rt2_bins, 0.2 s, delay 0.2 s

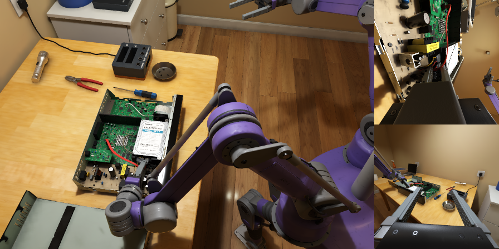R 554 -101 296, 16 98 -7, 98 -17 -7, 80. L 323 476 56, 64 -58 -50, 37 -33 87, 19. Camera -110 615 897, 47 -34 -81, -58 -81 1

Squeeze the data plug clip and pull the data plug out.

0 128 128 128 128 128 128 0 131 125 126 128 128 128 196
